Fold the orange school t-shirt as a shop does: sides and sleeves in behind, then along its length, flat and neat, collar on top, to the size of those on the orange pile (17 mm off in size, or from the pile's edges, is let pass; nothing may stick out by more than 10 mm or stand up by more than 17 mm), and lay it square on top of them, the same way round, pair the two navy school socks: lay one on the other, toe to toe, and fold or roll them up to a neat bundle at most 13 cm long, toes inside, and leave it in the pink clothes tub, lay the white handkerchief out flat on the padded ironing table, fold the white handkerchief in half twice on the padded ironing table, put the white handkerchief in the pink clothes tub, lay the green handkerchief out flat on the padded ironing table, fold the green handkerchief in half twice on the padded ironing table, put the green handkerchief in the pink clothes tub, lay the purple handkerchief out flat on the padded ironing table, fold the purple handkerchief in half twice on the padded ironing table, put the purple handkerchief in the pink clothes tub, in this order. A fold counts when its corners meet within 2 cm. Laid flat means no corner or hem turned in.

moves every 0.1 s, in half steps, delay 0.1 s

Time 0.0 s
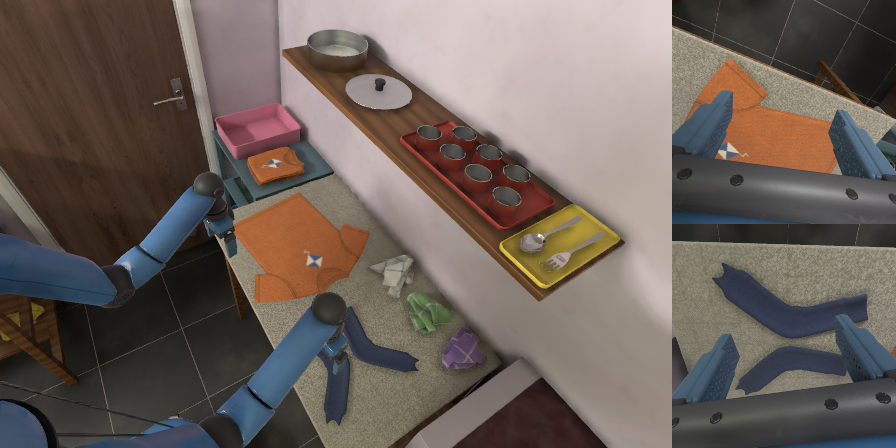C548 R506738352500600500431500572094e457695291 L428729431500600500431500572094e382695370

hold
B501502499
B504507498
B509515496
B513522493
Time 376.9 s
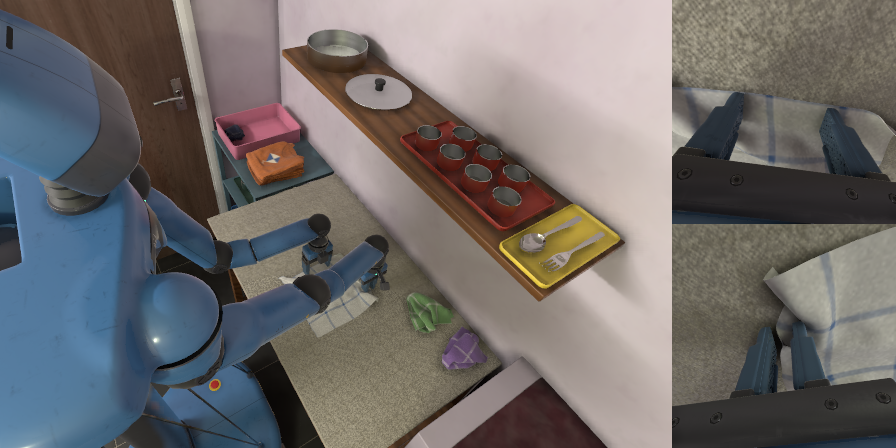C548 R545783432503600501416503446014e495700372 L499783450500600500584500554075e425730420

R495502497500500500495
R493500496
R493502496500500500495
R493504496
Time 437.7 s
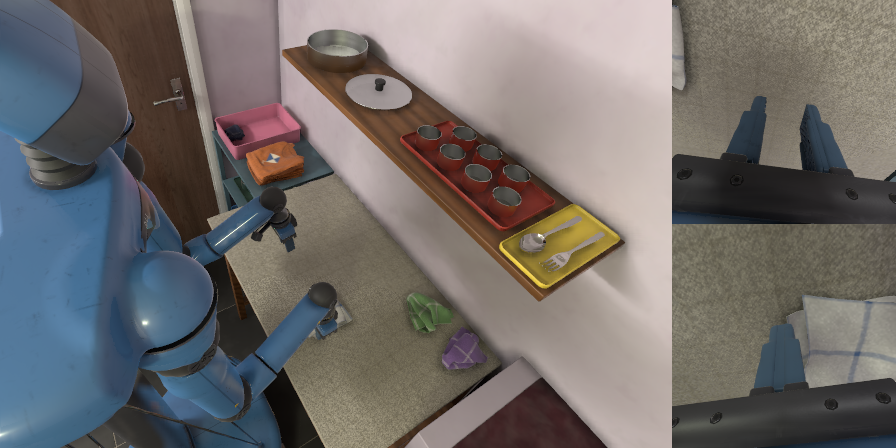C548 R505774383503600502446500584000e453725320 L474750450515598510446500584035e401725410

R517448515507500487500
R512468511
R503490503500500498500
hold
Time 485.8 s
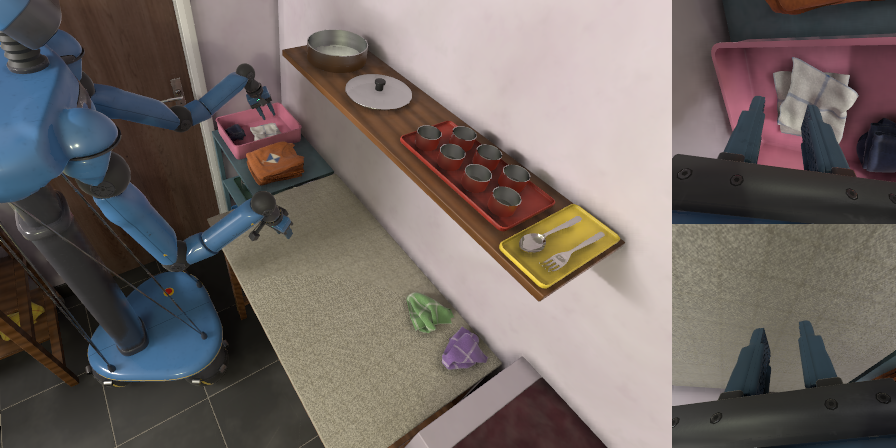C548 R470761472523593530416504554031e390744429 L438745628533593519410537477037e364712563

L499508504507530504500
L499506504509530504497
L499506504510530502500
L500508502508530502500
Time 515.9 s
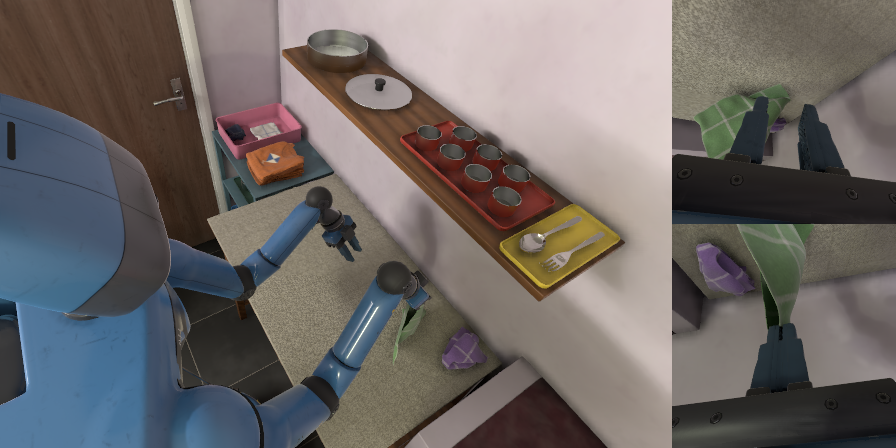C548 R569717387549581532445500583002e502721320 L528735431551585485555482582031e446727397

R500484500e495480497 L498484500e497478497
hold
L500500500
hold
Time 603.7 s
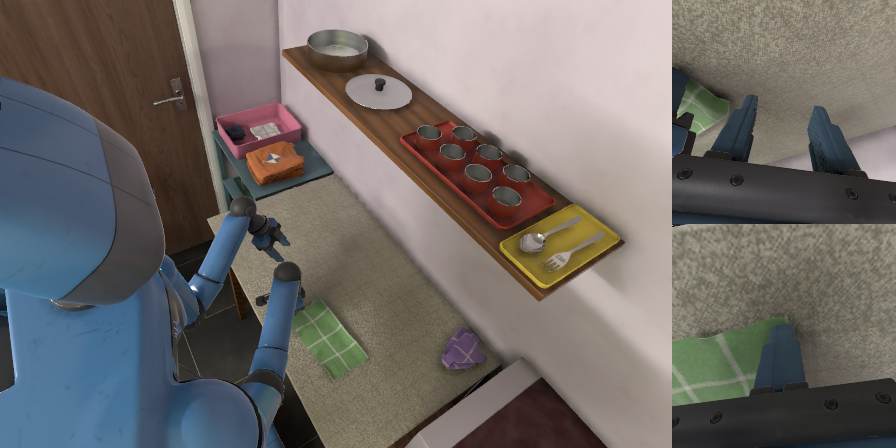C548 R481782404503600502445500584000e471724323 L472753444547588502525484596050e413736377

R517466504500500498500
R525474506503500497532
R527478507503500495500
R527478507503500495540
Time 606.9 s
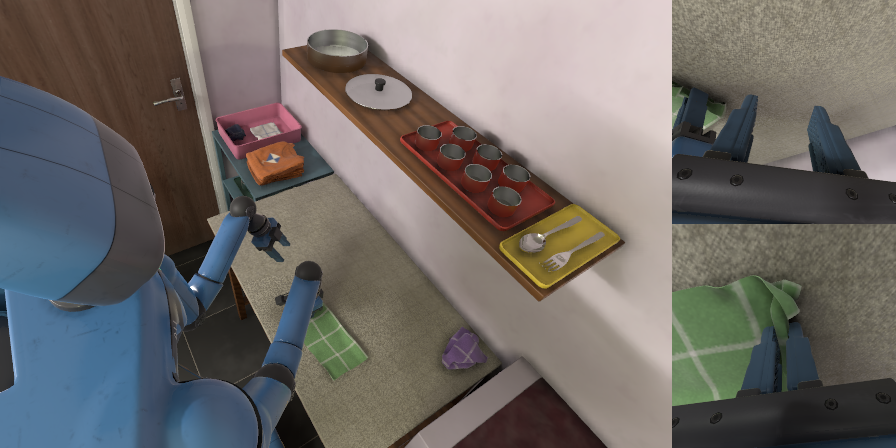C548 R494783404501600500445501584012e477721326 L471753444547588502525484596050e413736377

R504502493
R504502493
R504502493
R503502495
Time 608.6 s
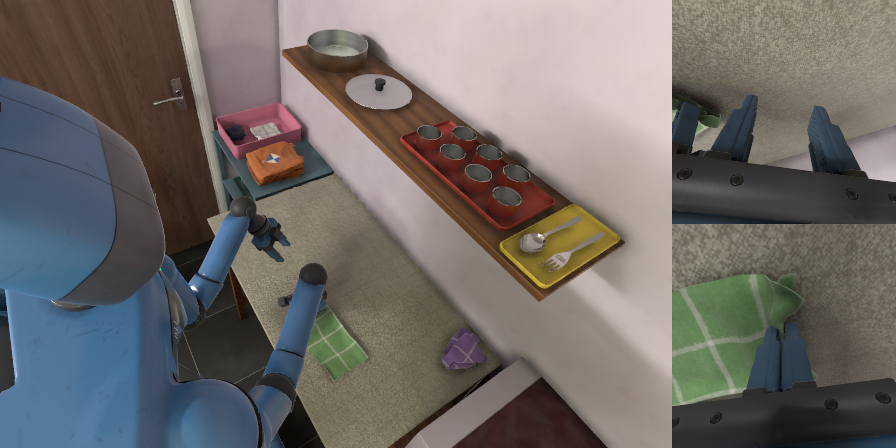C548 R496776401498600504445495584006e478724321 L472753444547588502525484596050e413736377

hold
hold
hold
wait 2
R506490491507500504500
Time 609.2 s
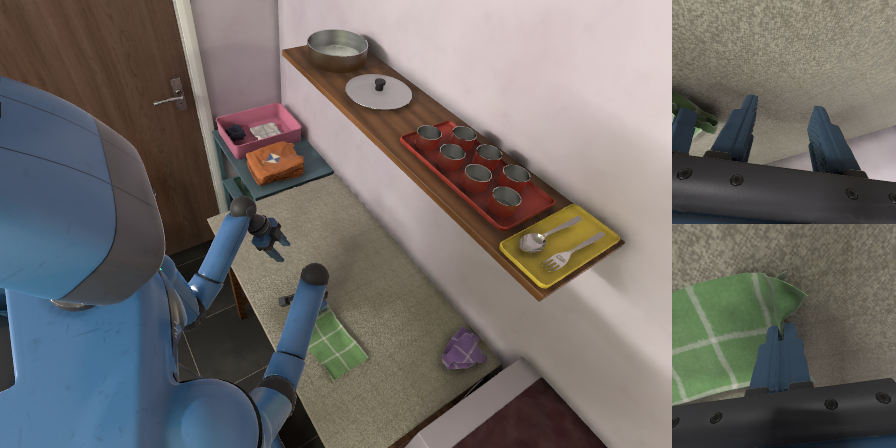C548 R496775400496600506445493583003e478725320 L472753444547588502525484596050e413736377

R515480481512500509500
R517478475514500510500
R517478475516500510500
R521480472518500511500
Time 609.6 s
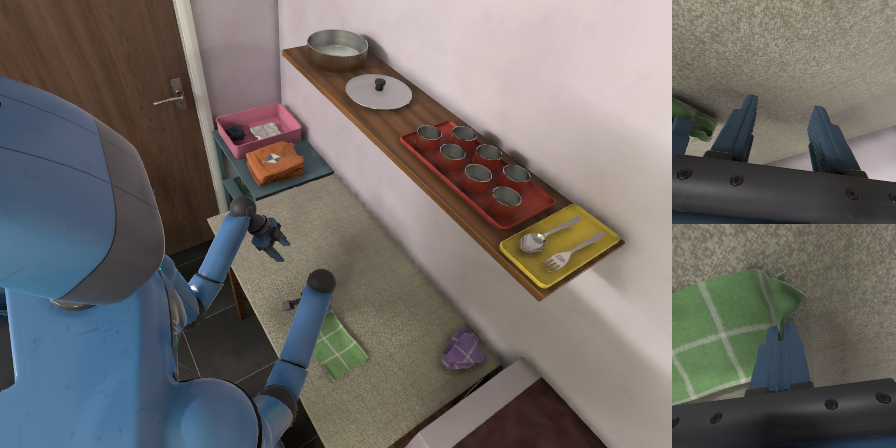C548 R499771396490598515446482582003e479729312 L472753444547588502525484596050e413736377

R524482469517500513500
R525482465517500513500
R528484464517500513500
R528492462519500513500
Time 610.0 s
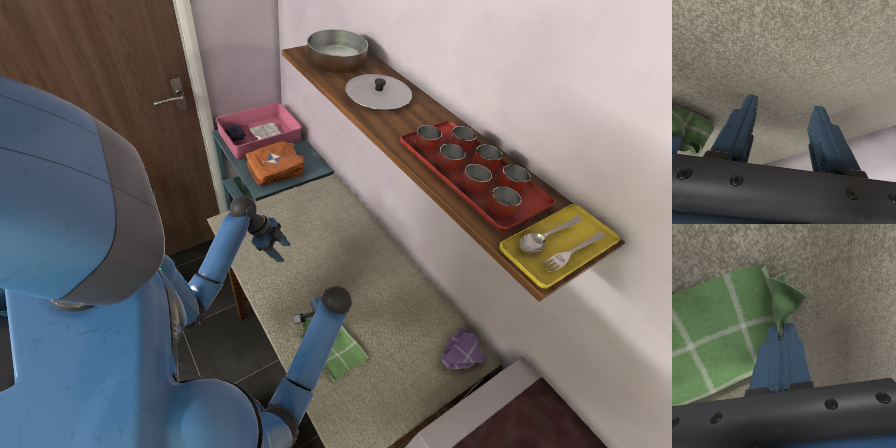C548 R503767390483595527448468579003e480731304 L471753444547588502525484596050e413736377

R529502460521500514500
R529506460521500514500
R529506460519500513500
R525512465518500511500
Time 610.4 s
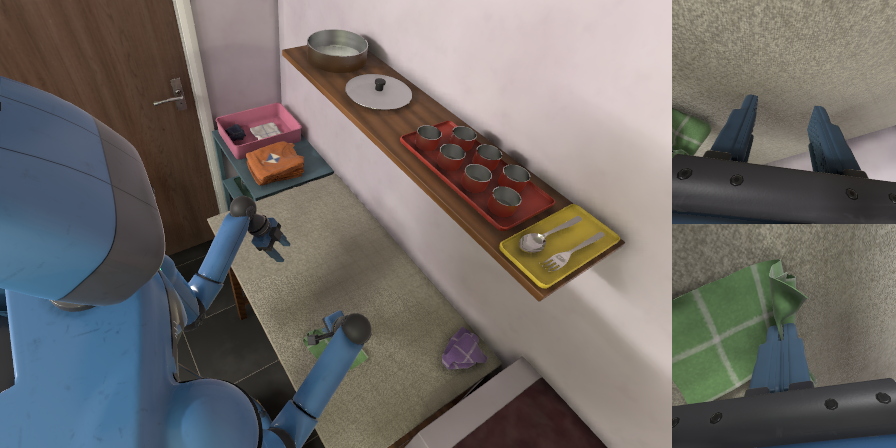C548 R510766381473587541452450573003e480734294 L472753444547588502525484596050e413736377

R522518470518500511500
R521522472518502511500
R519520472516502510500
R516518479512500509500
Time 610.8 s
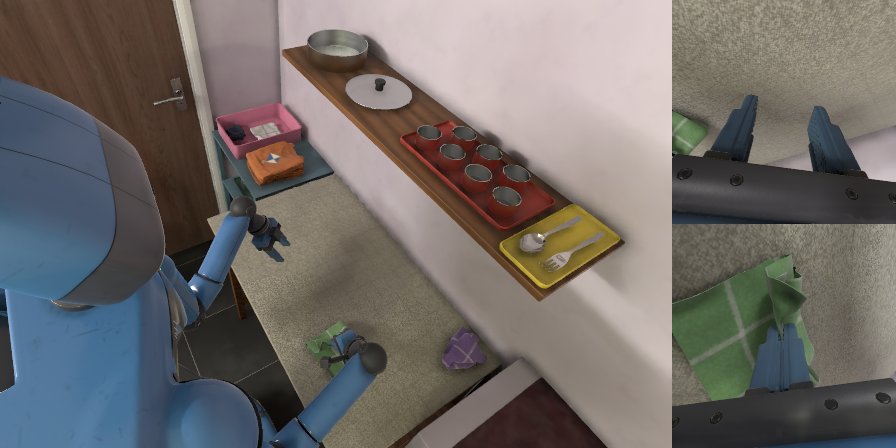C548 R516771373465576555459435564003e478735287 L472753444547588502525484596050e413736377

R512518485509500506500
R509518488507500504500
R507514489505500503500
R504508493503500503500
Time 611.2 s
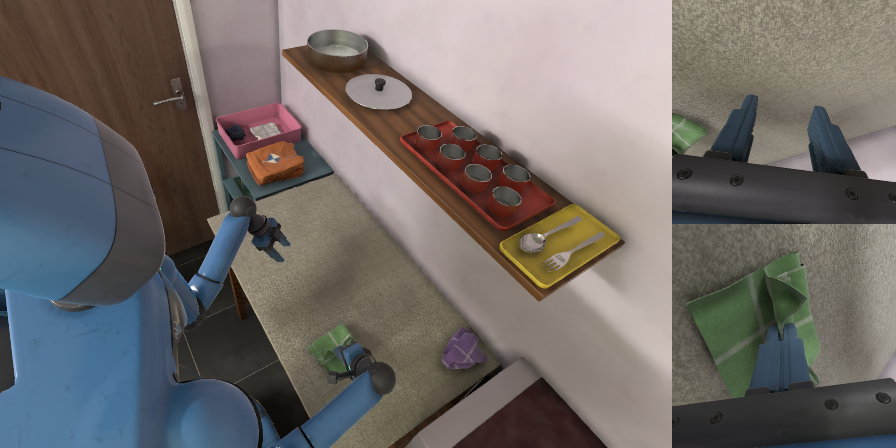C548 R518774370462571559461429559003e478735285 L472753444547588502525484596050e413736377

hold
hold
hold
R503502497502500500500
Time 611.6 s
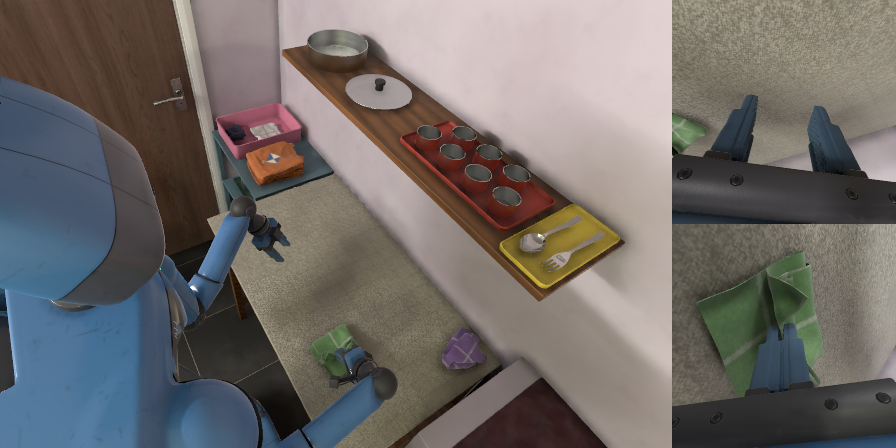C548 R519775369461569560462428558003e478735285 L472753444547588502525484596050e413736377

R503506495503500503500
R504508493505500503500
R504508493505500503500
R504510493505500503500
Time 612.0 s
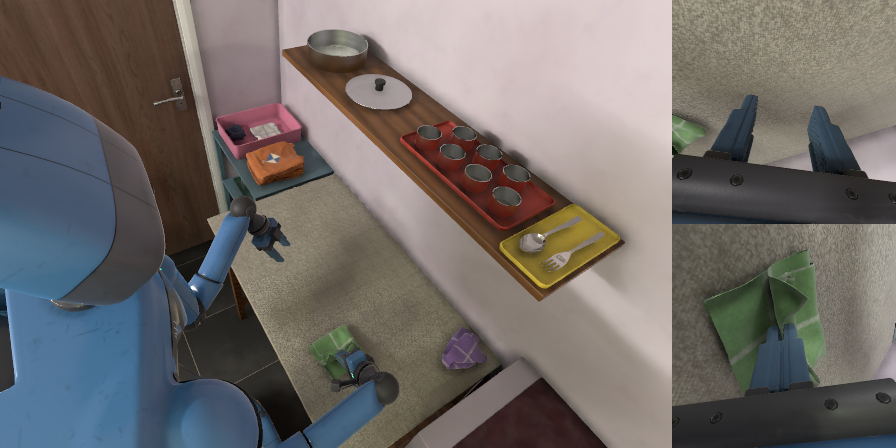C548 R520777368459567562464426556003e479735285 L472753444547588502525484596050e413736377

R503508495505500503510
R503504495503500503507
R503498497500500500515
hold
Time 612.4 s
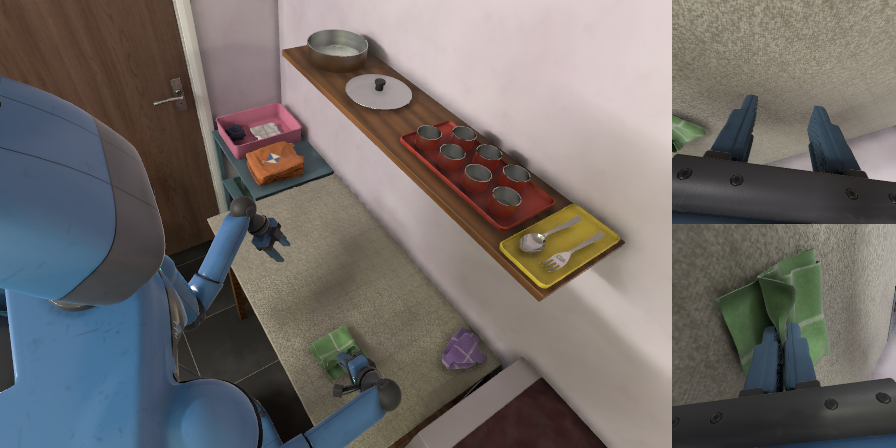C548 R521778367458564564465423554013e479735284 L472753444547588502525484596050e413736377

R500496498500500500507
R504490491
R510484484
R511482482
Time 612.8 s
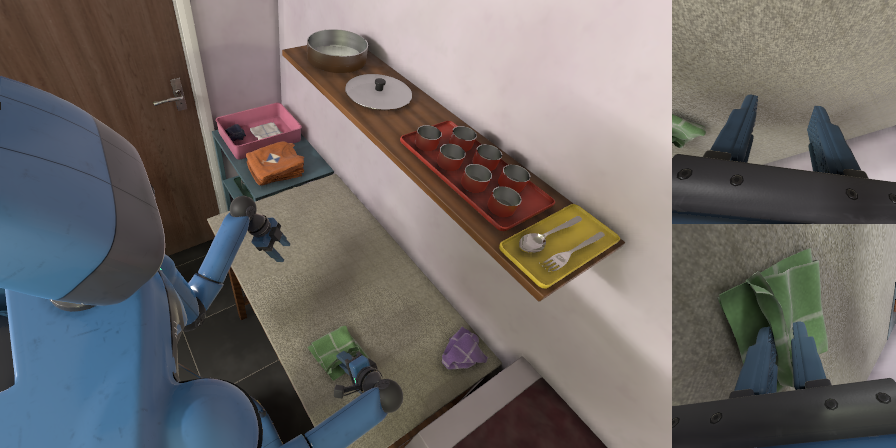C548 R521776366458564564465423554020e479735284 L472753444547588502525484596050e413736377

R511482482500500500503
R511482482
R510482484499500498496 L501500496
R506478493490500489500 L510500478
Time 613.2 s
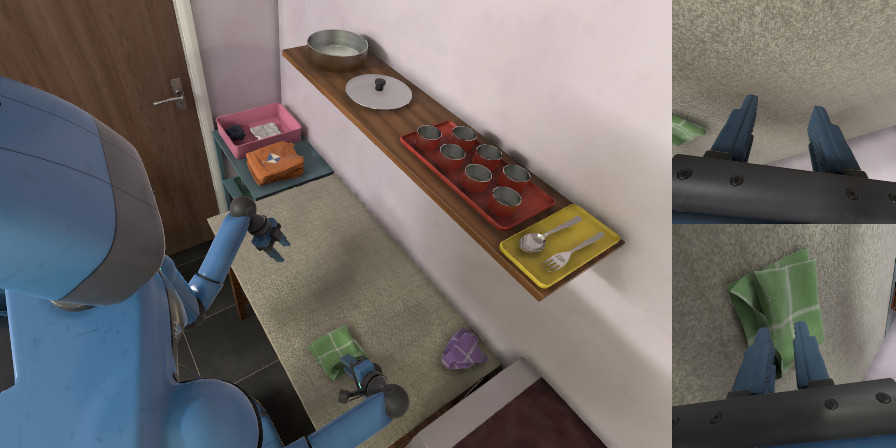C548 R524772361459564564465423554023e479736283 L472753444547588502525484596050e413736377

R500472500482502483493 L521498458498502500500
R498468501479504478500 L523500448496504499500
R498468501479504478500 L523500448498504500500
R500468502479504478500 L523500450498504500500
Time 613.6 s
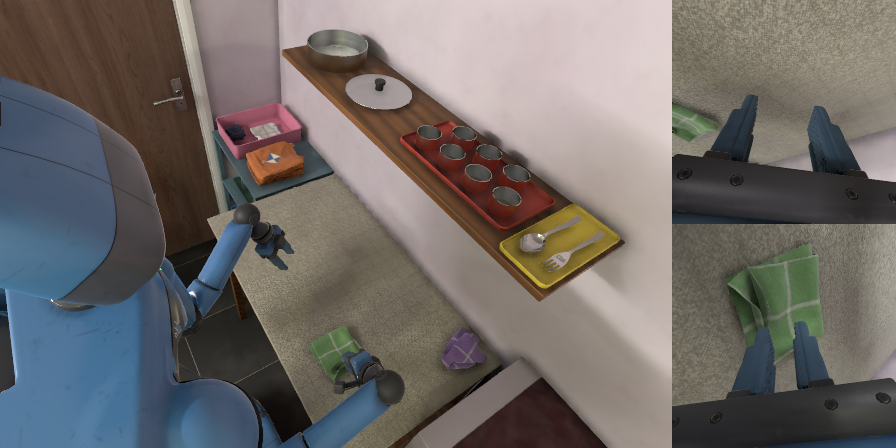C548 R524766361470578555456437564023e478736284 L476753435547588500527486595050e412736373

R499472504479502478500 L523500450498504500500
R489484512479502478500 L523500450498504500500
R478496521479502478492 L522498452498504500500
R475500525479502478500 L522498454498506500500
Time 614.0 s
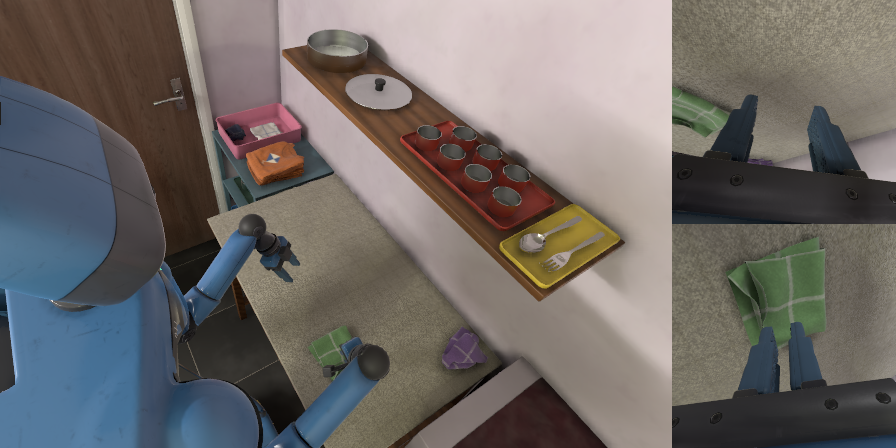C548 R522762363485590542449457574009e477736286 L481753423547588498529486595050e410737368

R475498525479502478495 L522500452498506500500
R476498523481504479500 L522500452498506500500
R478500521482504481500 L520500455
R486500513488502489500 L511500472498502500500
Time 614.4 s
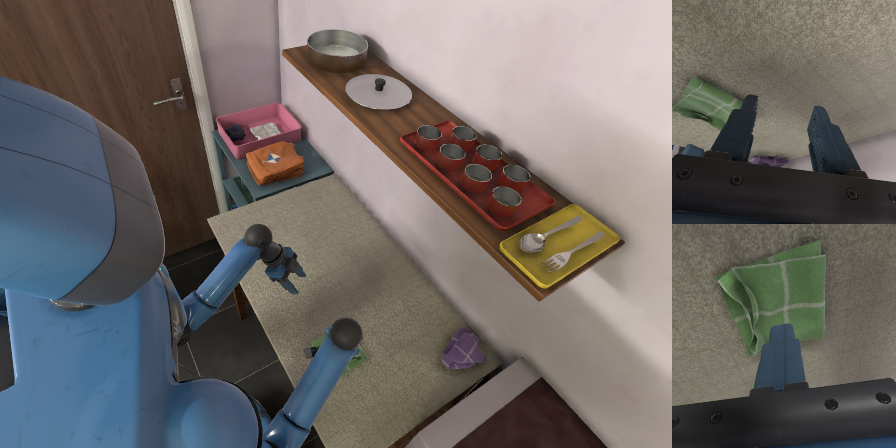C548 R517761368502596527445478581000e476735289 L486753413547588495533487593050e407737366

hold
hold
hold
R517518504494500500500
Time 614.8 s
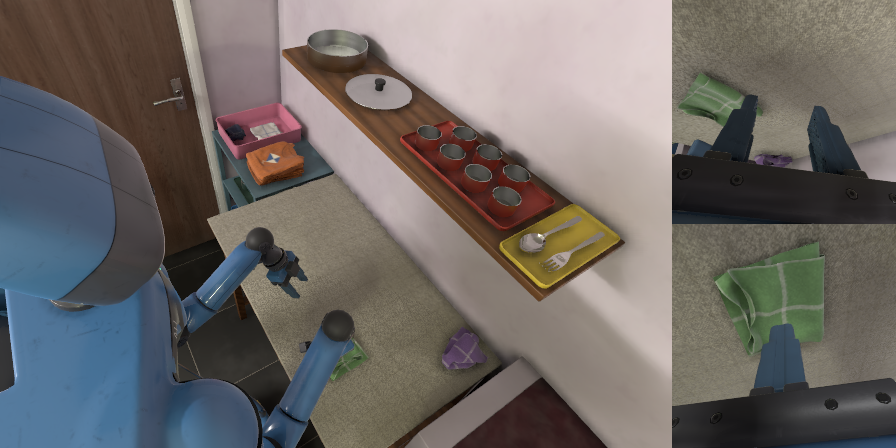C548 R516761370505597524445483582000e476735291 L487753411547588494534488593050e407737365

R536536511485500502500
R544542513483500504500
R544542513485500502500
R543540511485500502500
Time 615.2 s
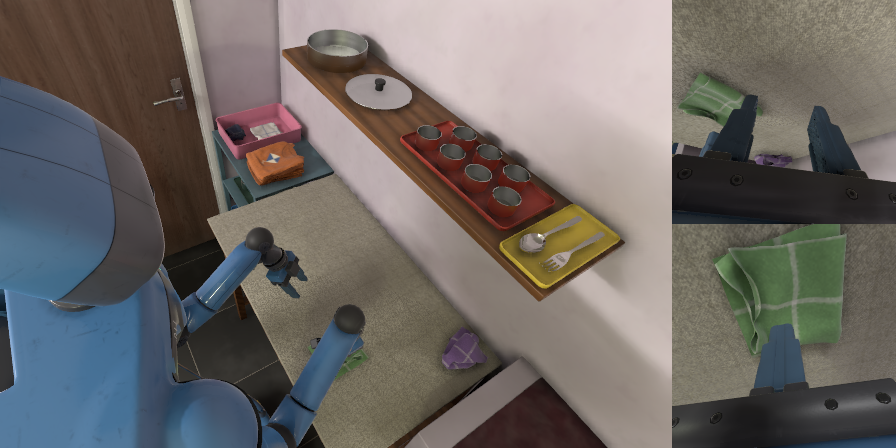C548 R523769372503599514445490583000e480733297 L487753411547588494534488593050e407737365

R539538510485500500500
R524536502490500499500
R512530495
R507518489
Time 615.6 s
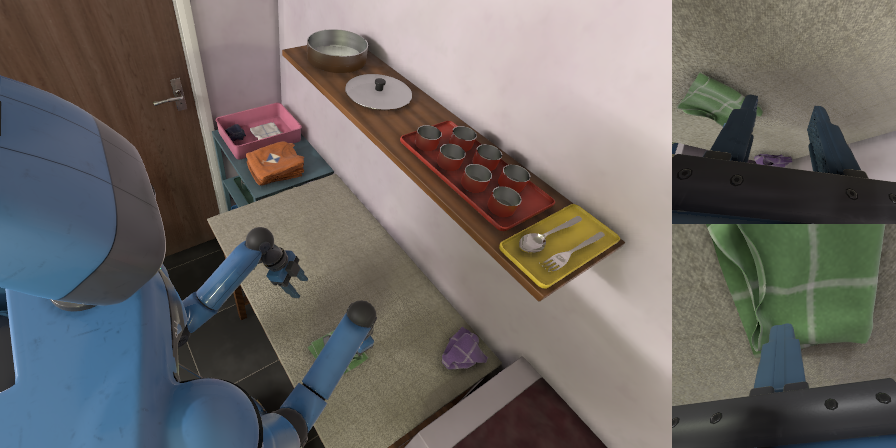C548 R530778373502600504445498584000e485730304 L487753411547588494534488593050e407737365

R508508485
R510504484
R510506484
R510506484
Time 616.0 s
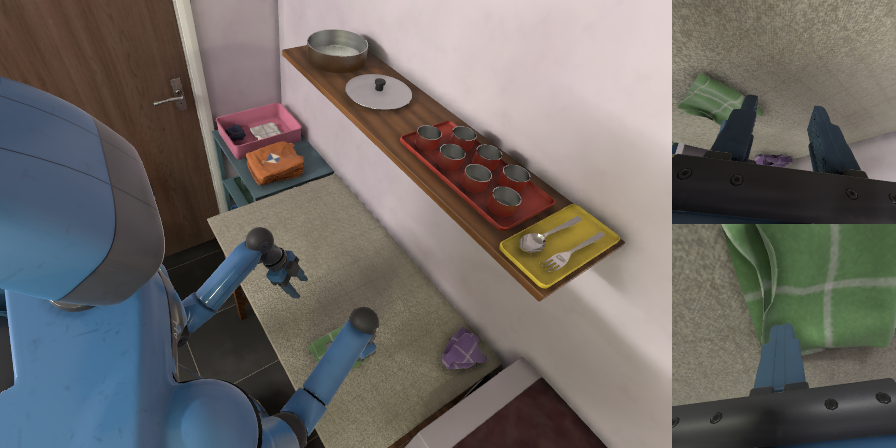C548 R532780370503600505445497584000e485731303 L487753411547588494534488593050e407737365

R508506484
R505506489
R503504495
R500480500
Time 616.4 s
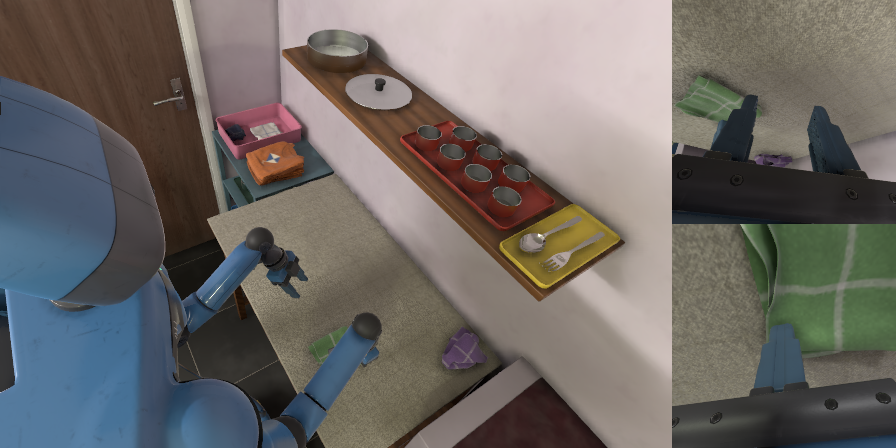C548 R534782367503600505445497584000e485731301 L487753411547588494534488593050e407737365

R493458502
R467466506
R438488507
R426498506
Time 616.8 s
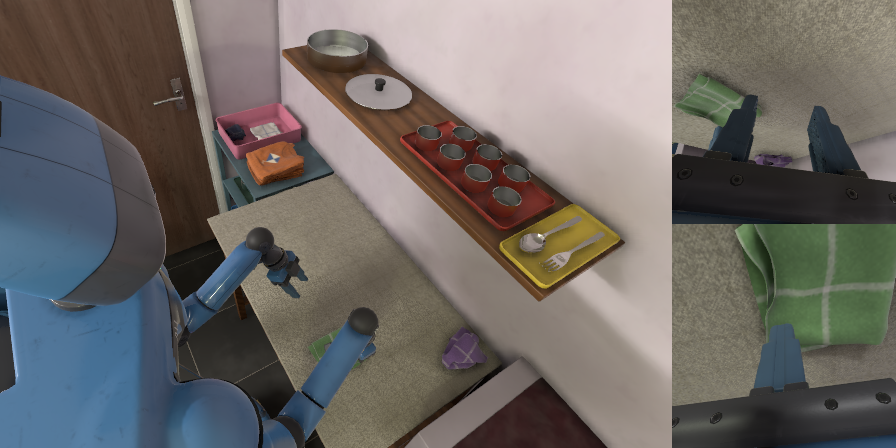C548 R529776368503600505445497584000e484732301 L487754411547588494534488593050e407737365

R431504505
R461518500
R491530494
R507524487
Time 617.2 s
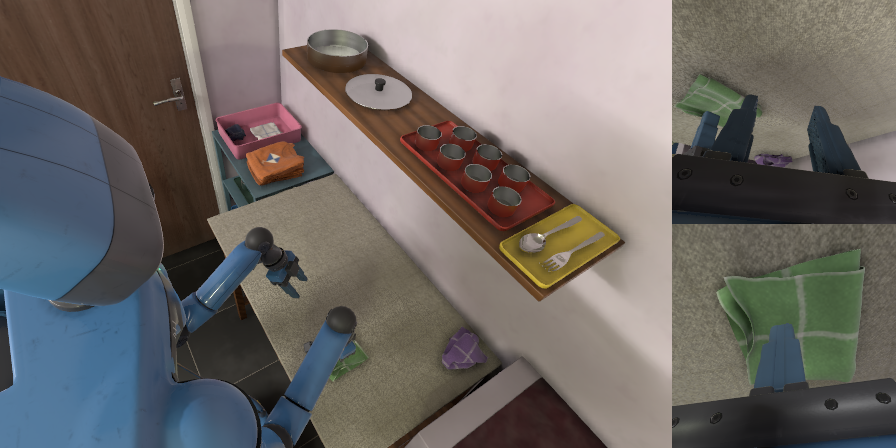C548 R518778369503600505445498584000e478733297 L487753411547588494534488593050e407737365

R512510485
R510504484
R510502484
R511502482
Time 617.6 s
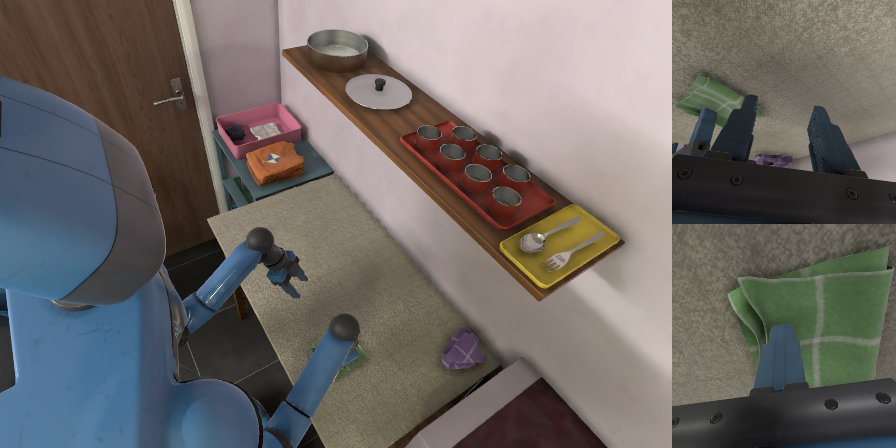C548 R520781365503600505445497584000e478734295 L487753411547588494534488593050e407737365

R511502482
R511504482
R510504484
R507504489
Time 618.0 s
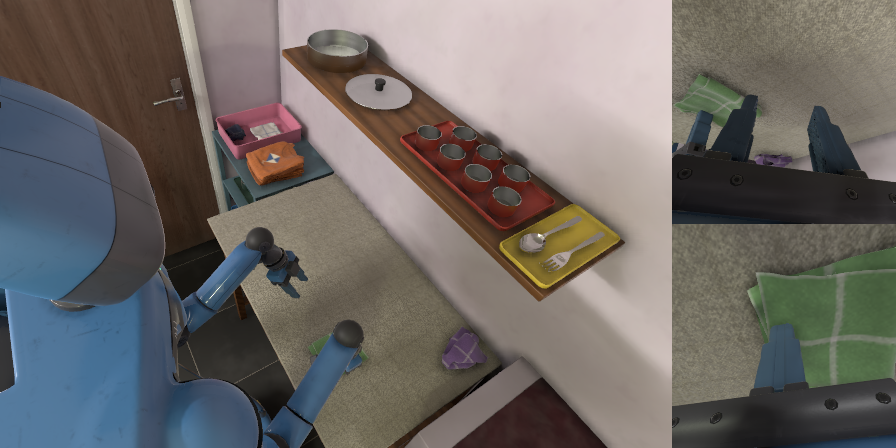C548 R522782361502600505445497584000e478735293 L487753411547588494534488593050e407737365

R503498495
R500476500
R495458503
R474468504
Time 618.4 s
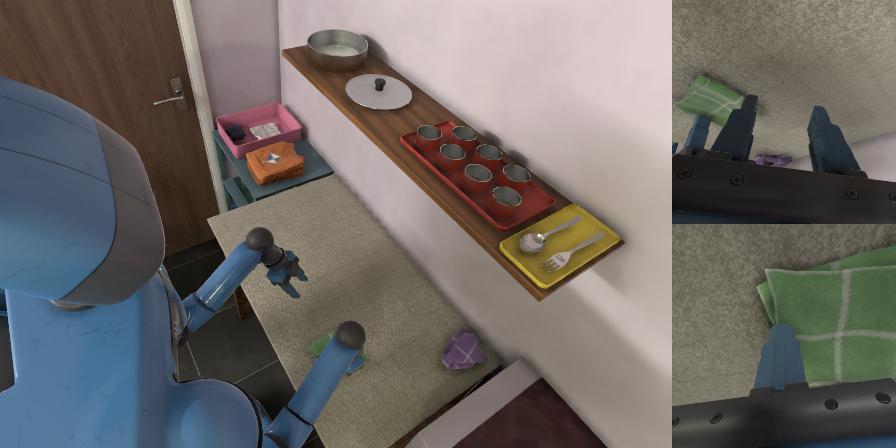C548 R523778360503600505445497584000e478735292 L487753411547588494534488593050e407737365

R453488505
R443498504
R445504505
R469522500
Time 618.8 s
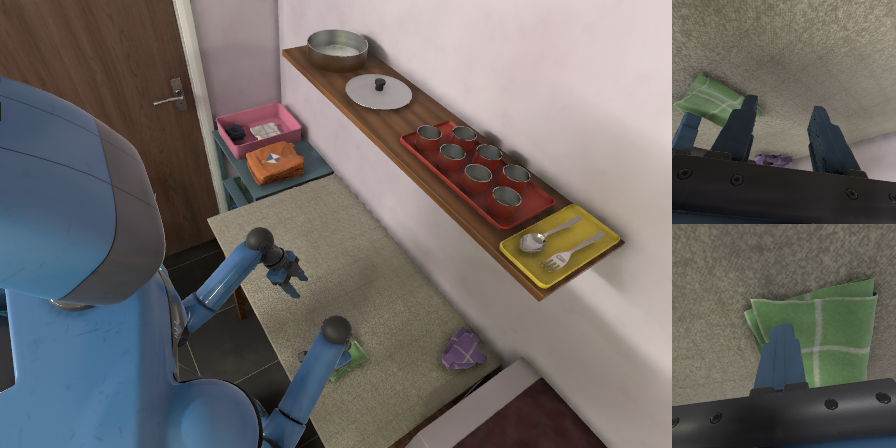C548 R513776361503600505445498584000e475735290 L487753411547588494534488593050e407737365

R494538492
R507528487
R512510485
R513502481
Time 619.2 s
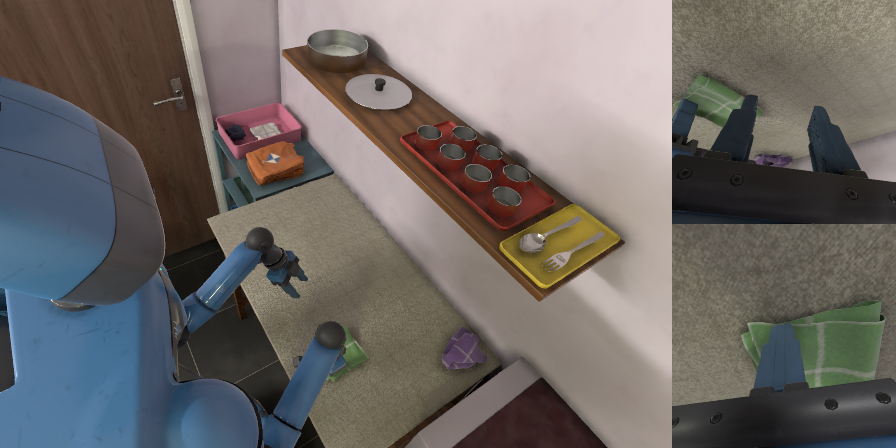C548 R511781360503600505445498584000e473736288 L487753411547588494534488593050e407737365

R511502480
R511502482
R513502483
R509502488
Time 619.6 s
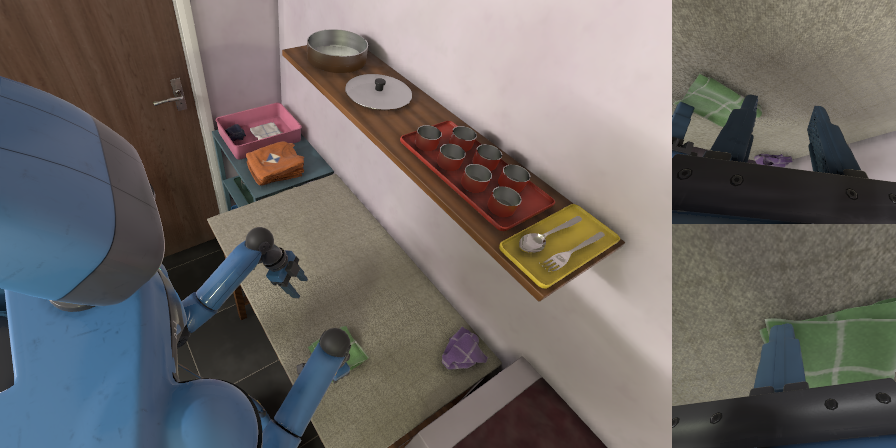C548 R514782355503600505445497584000e472736285 L487753411547588494534488593050e407737365

R503498495
R500476498
R499452504502500499500
R498444524509500496500
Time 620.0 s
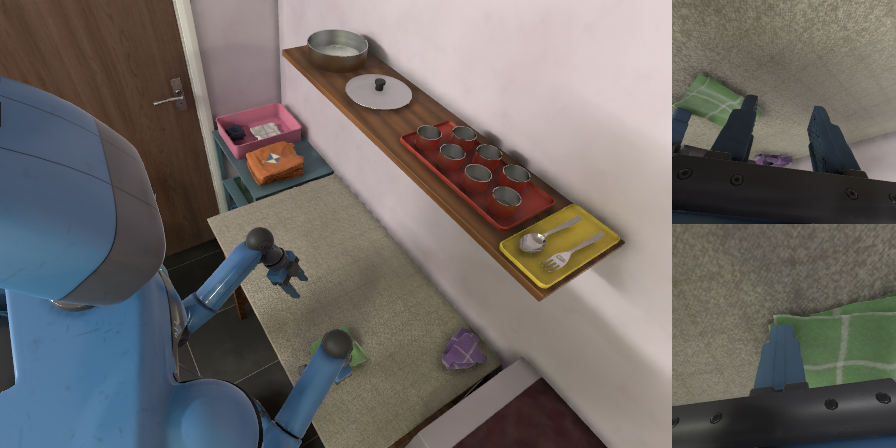C548 R515778354503600505445497584000e472736285 L487753411547588494534488593050e407737365

R497446543517500492500
R498446549521500489500
R497450545521500489500
R499470529
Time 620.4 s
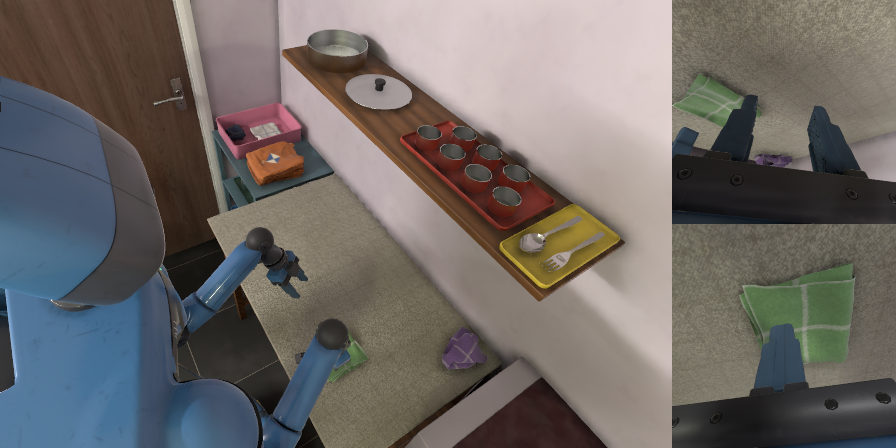C548 R514766363509598518445490583000e473736287 L487753411547588494534488593050e407737365

R499490510504500499500
R500500500
hold
hold
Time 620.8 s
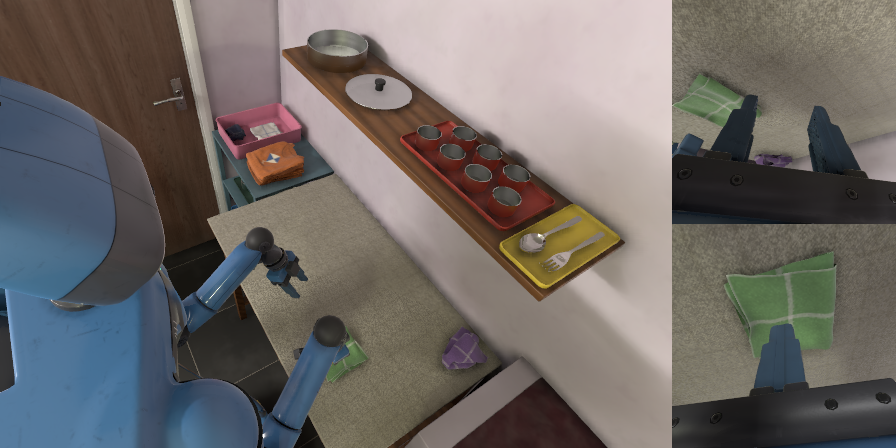C548 R514764366511597522445488583000e473736287 L487753411547588494534488593050e407737365

hold
R497530479489500503500
R494560457477500509500
R492568450475500510500
R493562455477500511500
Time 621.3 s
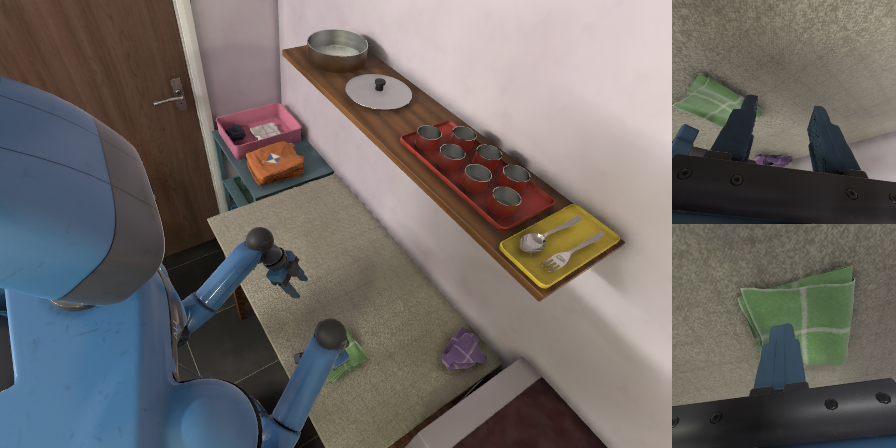C548 R514771361508599513445493583000e472736286 L487753411547588494534488593050e407737365

R497542472486500507500
R498522491
R498514500
R500510500
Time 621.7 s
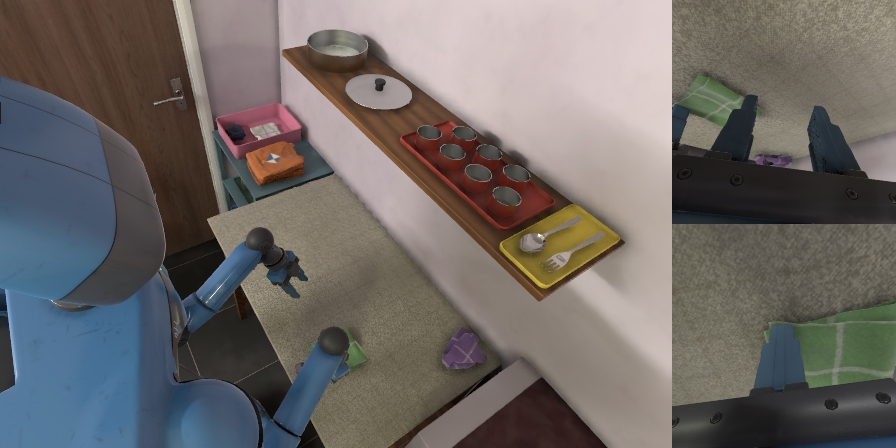C548 R513781355503600502445499584000e472736285 L487753411547588494534488593050e407737365

R504506501
R508502502
R508500502
R508500502
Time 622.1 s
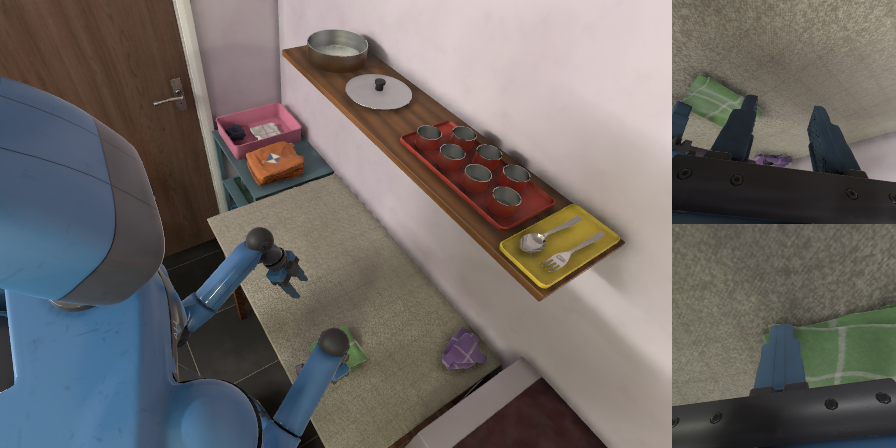C548 R513782355503600503445499584000e472736285 L487753411547588494534488593050e407737365

R508500502
R508496502
R504486501
R501472502500500498500
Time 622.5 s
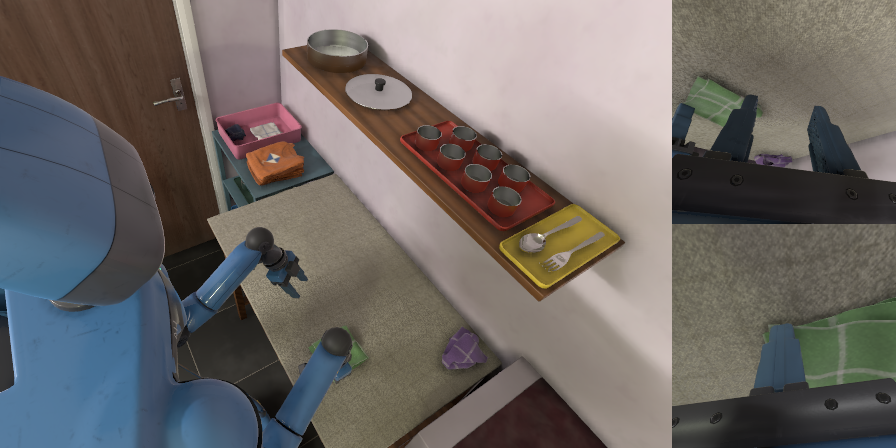C548 R515782355503600503445499584000e473736286 L487753411547588494534488593050e407737365

R503454513510500494500
R505440522520500493500
R506434524525500490500
R508438525523500489500
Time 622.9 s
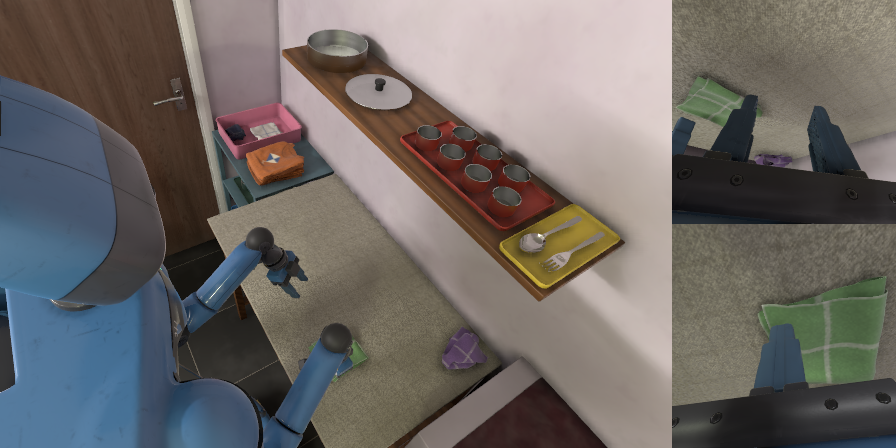C548 R516772358506599510445495584000e473736286 L487753411547588494534488593050e407737365

R504464516514500493500
R501490504
hold
R500500500
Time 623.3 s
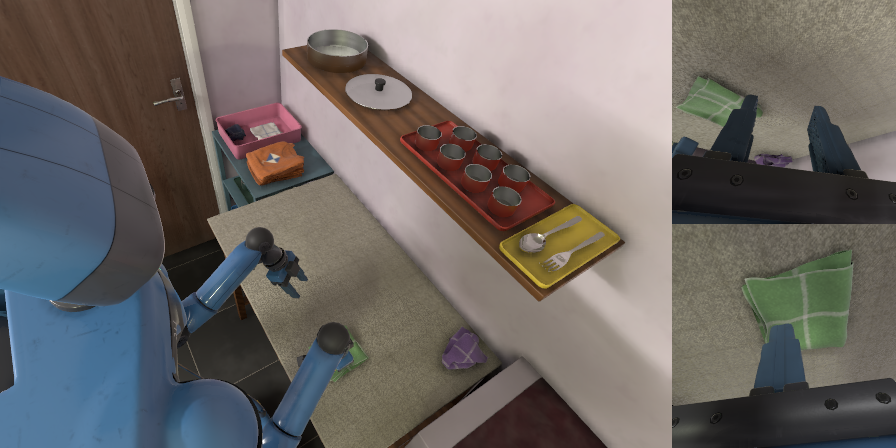C548 R517764361512597522445488583000e472736285 L487753411547588494534488593050e407737365

hold
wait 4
R519482482503496495510 L509504488497488505500
R536464466505490489509 L518510478491476510500
R541460459503490486500 L521514472491472512500
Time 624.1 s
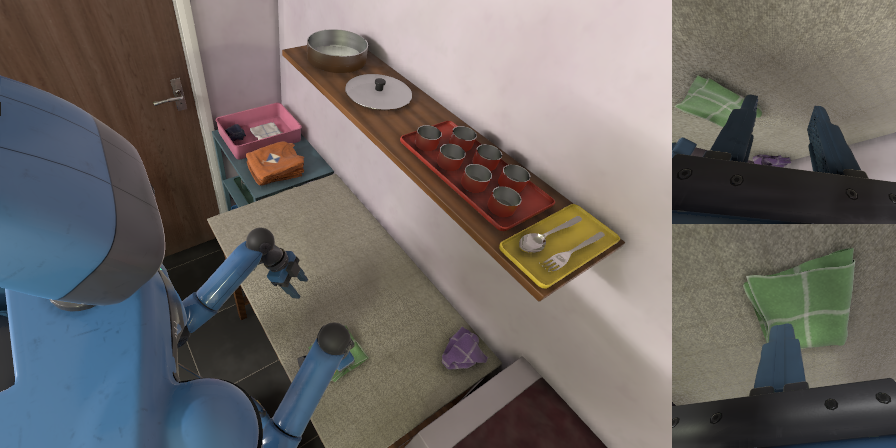C548 R520761359514596523443489581000e472736283 L489754409545589495528491596050e407737366

R543460459503490486511 L521514472491472512497
R541458461503490486500 L521514474491472512497
R541458461503492486505 L521512474491472512500
R541460461503492486500 L519512474491472510500
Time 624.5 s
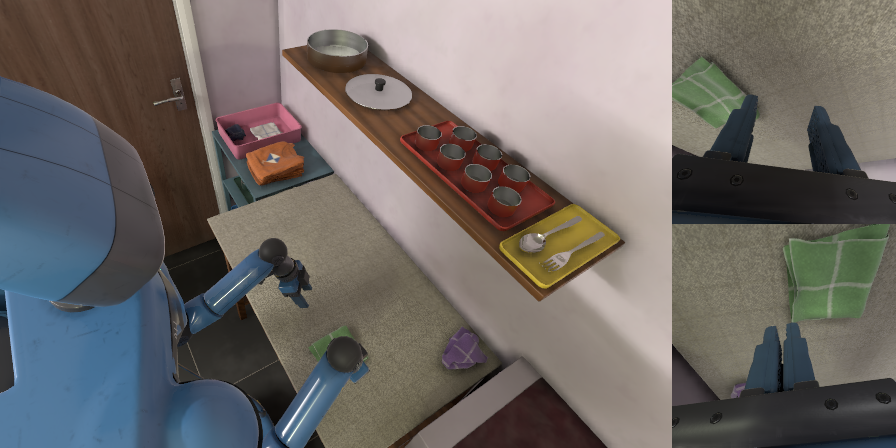C548 R528753351520594527436492576008e471736281 L493757404538593498509499600050e409737367

R538462462501490486504 L519514472491472510500
R535468470501490486500 L522518470493472513500
R533474475501490488503 L525520467495470513500
R532478479499492489500 L525522467495470513500
